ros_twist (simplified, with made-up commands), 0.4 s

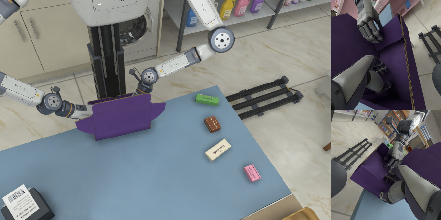R 273 -174 874, 17 19 -97, 9 97 21, 35, tips 15 24 124, 21 74 125, 4 73 125, -12 71 122, -27 74 110. L 286 -7 839, 15 1 -99, -32 94 -5, 26, tips 14 -26 124, 21 -67 126, 4 -67 126, -12 -68 121, -28 -70 109. Base. Camera 916 -237 1856, -49 31 -81, 42 90 9

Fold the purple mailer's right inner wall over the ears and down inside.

right_twist: {linear: {x: -0.003, y: -0.009, z: -0.037}, angular: {x: -0.35, y: 0.02, z: -0.06}}
right_gripper: {position: 0.027}
right_thumb: {thumb_x: 0.000, thumb_y: 0.011, thumb_z: -0.001}
right_index: {index_x: 0.000, index_y: -0.004, index_z: 0.000}
right_middle: {middle_x: 0.000, middle_y: -0.003, middle_z: 0.000}
right_ring: {ring_x: 0.000, ring_y: -0.007, ring_z: 0.000}
right_little: {little_x: 0.000, little_y: -0.009, little_z: 0.000}
left_twist: {linear: {x: 0.000, y: 0.000, z: 0.000}, angular: {x: 0.00, y: 0.00, z: 0.00}}
left_gripper: {position: 0.026}
left_thumb: {thumb_x: 0.000, thumb_y: 0.000, thumb_z: 0.000}
left_index: {index_x: 0.000, index_y: 0.000, index_z: 0.000}
left_middle: {middle_x: 0.000, middle_y: 0.000, middle_z: 0.000}
left_ring: {ring_x: 0.000, ring_y: 0.000, ring_z: 0.000}
left_little: {little_x: 0.000, little_y: 0.000, little_z: 0.000}
cmd_vel: {linear: {x: 0.000, y: 0.000}, angular: {z: 0.000}}
